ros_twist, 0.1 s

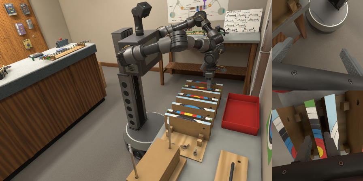R 590 -53 146, 0 0 -100, 0 -100 0, 30. L 500 217 125, -44 -30 -85, -57 82 0, 110. Base. Camera 761 -1162 785, -51 70 -50, 85 51 -14

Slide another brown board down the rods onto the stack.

right_twist: {linear: {x: 0.002, y: 0.001, z: -0.133}, angular: {x: 0.00, y: 0.00, z: 0.00}}
right_gripper: {position: 0.030}
left_twist: {linear: {x: 0.000, y: 0.000, z: 0.000}, angular: {x: 0.00, y: 0.00, z: 0.00}}
left_gripper: {position: 0.110}
cmd_vel: {linear: {x: 0.000, y: 0.000}, angular: {z: 0.00}}
